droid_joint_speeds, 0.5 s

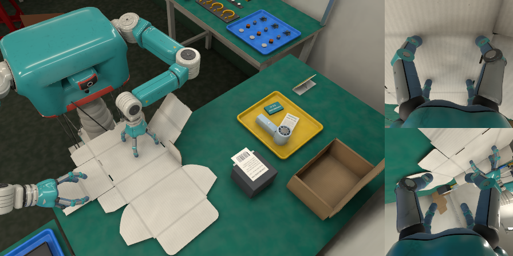R joints 57 54 -25 87 109 -76 -66, 557 -201 123, 12 80 -59, -22 60 77, 79, tips 0 -46 123, 46 0 123, 0 46 123, -46 0 123. L joints 88 36 -71 104 83 -91 43, 437 67 14, 5 0 -100, -74 68 -4, 119, tips 0 66 123, 67 0 123, 0 -66 123, -67 0 123. Torso joints 263. Base. Camera 1050 -123 941, -47 35 -81, 59 81 0

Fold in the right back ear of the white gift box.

[0.00, 0.00, 0.00, 0.00, 0.00, 0.00, 0.00, 0.37, 0.000, 0.000, 0.000, 0.000, 0.000, 0.000, 0.000, 0.000, 0.000, 0.000, 0.000, 0.000, 0.01, 0.03, -0.08, 0.27, -0.35, 0.03, 0.26, 0.06, 0.000, 0.000, 0.000, 0.000, 0.000, 0.000, 0.000, 0.000, 0.000, 0.000, 0.000, 0.000, -0.001, 0.000, 0.000, 0.000]
